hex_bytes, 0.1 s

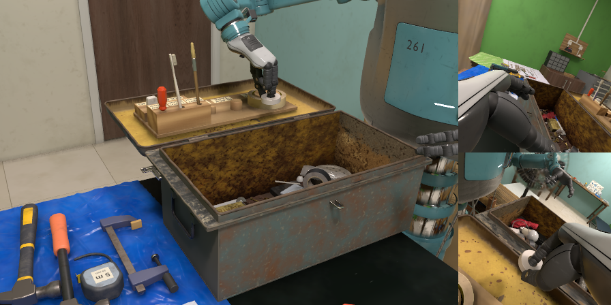R 89 353 994, 17 98 8, 59 -3 -81, 1, tips 16 36 124, 16 59 126, 7 45 62. L 357 316 683, -60 39 70, 79 12 61, 96, tips 15 12 123, 21 -106 124, 4 -106 125. Base. Camera 1321, 1 45 89, 100 -2 0

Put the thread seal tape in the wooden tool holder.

7F37247F57D07DF880FFF800800800800800800800800800800800800800800800000800800800800800800800800800800800800
